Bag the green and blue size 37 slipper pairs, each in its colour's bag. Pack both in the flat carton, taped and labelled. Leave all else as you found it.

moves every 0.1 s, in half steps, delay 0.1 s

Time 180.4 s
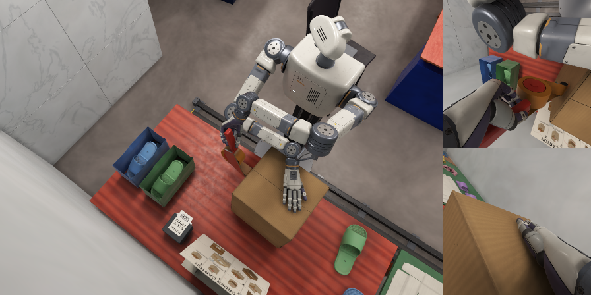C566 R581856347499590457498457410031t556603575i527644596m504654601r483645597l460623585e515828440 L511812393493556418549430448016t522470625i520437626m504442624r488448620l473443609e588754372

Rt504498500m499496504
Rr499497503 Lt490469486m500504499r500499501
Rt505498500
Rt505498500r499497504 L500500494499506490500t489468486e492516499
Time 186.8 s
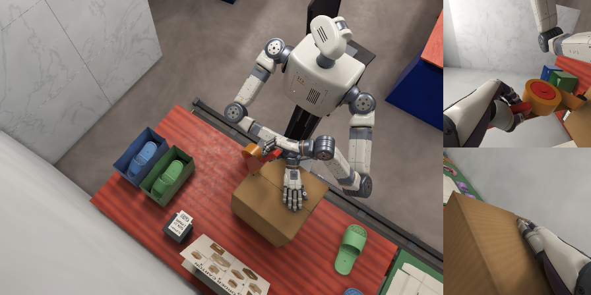C566 R581855347499590456498456410028t555604574i526643598m504652604r482643599l460623585e515828441 L544786369437569464566523429016t515470624i520439626m504440625r487442621l473443609e640817348

Rm500496503 L502538499507472499500t503468487i500520492m500507497r502511494l499500500
Rm500496503 L508528493506476500500
Rm500496503 L517518486i499519492l500501500
Rt501500499i500499501m500496503r500499502 L523514477m500505497r502508496
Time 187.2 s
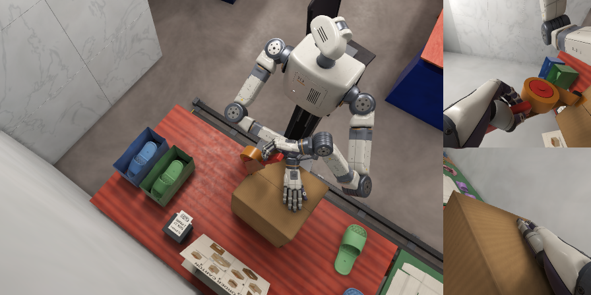C566 R581856347498590456498456410029t555604575i527643597m504653603r483644598l460623585e515828441 L546792368443570457576526441016t518471624i522439626m504441624r488446619l472443609e643820349

Rm500495503r500499502 L529504472
Rm500496502r500499501 L530502474
Rm500493505r500499501 L530500474t498467487i500521492m501504499r500504498l500499500
Rm500495503r500499500 L529502475
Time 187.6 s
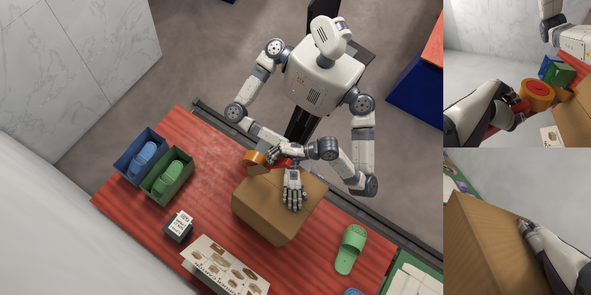C566 R581856347499590456498456410029t555604574i527644596m504653601r482645597l460623585e515828441 L551792363443570457576526441016t518471624i521438626m504442624r489447619l473444609e650821349

Ri500498503m500495504r500498502 L529504475500500497500
R499498498 L527506474
R497474500507498499500r500497503e491474489 L527506474t497466486i497519493m500503499
R502460517e485474495 L527504474
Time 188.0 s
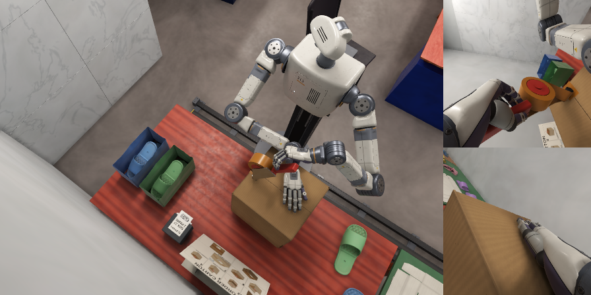C566 R581855347499591458499458409028t555604574i527643598m504651602r483644598l460623585e514827440 L557792359443570458576526441017t519471625i523438626m504442624r488447619l473443609e658821350

R511464552i500499500m500499502r500500501e482488507 L529504475
R522480587i500501499m500501501r500502499e483508520 L528502478499500498500t495467486i499522491m500504498r501503499
R527492604i500501498m500502500e485518526 L530502479
R525504592r500501499e493524525 L528502478
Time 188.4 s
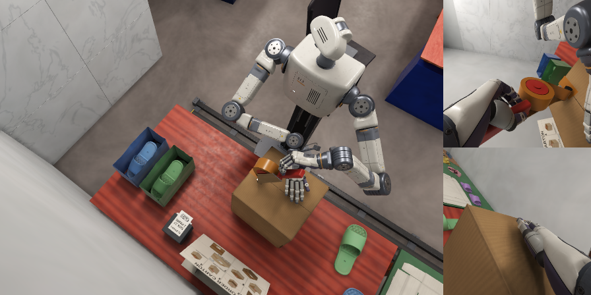C566 R584849361500591459499459409028t556604574i527643597m504650604r482645598l460623585e511827443 L563792354442570458576527441016t518471625i523438626m504442624r489447619l473443609e665821351

R517522568i500500499m500502498r500500499e497526524 L529504475i497520492
R510536536m500503498e500526521 L527504474
R505544514e502520517 L527506474
R501538504 L527504474t494467486i498522492
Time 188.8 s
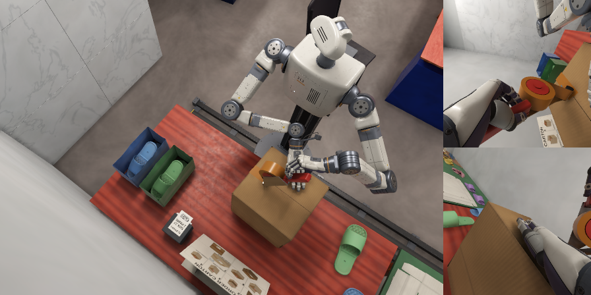C566 R587855371499591459499459409030t556604574i527643596m504654601r482645597l460623585e511832447 L568793349442570458576527441016t518471625i521437626m504441624r489447619l473443609e671820353

R500522500i500501500m500498501 L529502475
Ri501500500m500497504 L530502477
Ri500499502m500497503 L529504475e524500509
Rt499500501i500497504m500497503 L527504474i500523491e519504510
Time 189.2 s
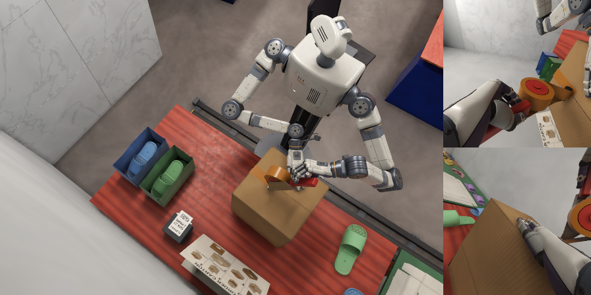C566 R587856371499590457499457410031t556604573i527646594m504656599r482647595l460624584e511833448 L574793345443570458576527441016t517471625i520437626m504441624r489447619l473443609e677820355

Rt499499502i500497504m500498502r500498503 L527502474e521502509
Rt500499502m500497503 L527502474
R499512498506500500500i500497504m500496503r500497504 L529504472
Rt500499502m500497502 L527504474
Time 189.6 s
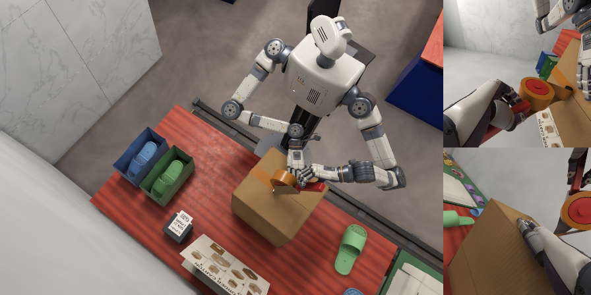C566 R587856371499590457499457410031t555604574i527645595m504655601r482646596l460623585e511833448 L580793341442570458576527441017t518471625i521437626m504441624r489447619l473443609e681820357

Ri500496504m500496503l500499501 L527504474499500498500t493467486i499522491r500502499
Ri500495505m500498501r500497503 L527504474
Rm500496502r500497503 L527506474
Ri500497503m500499500r500497503 L527506474
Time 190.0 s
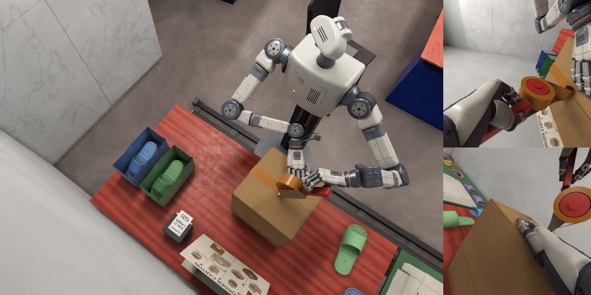C566 R587856371499590456499456410031t556604575i527644596m504655601r482645597l460622585e511833448 L585793336442570458576528441017t517471625i523438626m504441624r489447619l473443609e685821359

Rm500499499 L527506474
Rm500498500 L527506474
Rt499500500m501498500r500497504l500501500 L527506474
Ri500496504 L527506474
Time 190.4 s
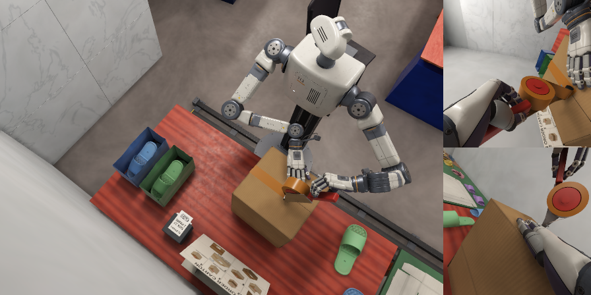C566 R587856371500590457499457410030t555604575i527644596m504654599r482646596l460623585e511833448 L591793332442570458576528441017t517471625i523438626m504441624r489447619l473443609e687821361

Rm500498502 L529504472
Rt499500501i500496505 L529506472
Rt501500501m500498503r500496505 L527506474t492466485m501503499
Rt500500501i500495506m500498503 L527506474
